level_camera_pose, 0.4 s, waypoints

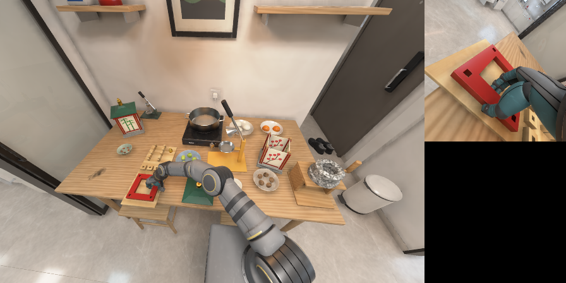R -325 764 376, 0 100 0, -99 0 10, 26, tips 13 19 104, 20 58 105, 5 58 105. Base. Head 6 46. Camera 788, 0 72 70, 100 0 0
R419691344500600500401500510026t500500500i500500500m500500500 B500500500 E500500

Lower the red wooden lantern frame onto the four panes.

R419686344500600500401500510011t501515496i499492498m500492498
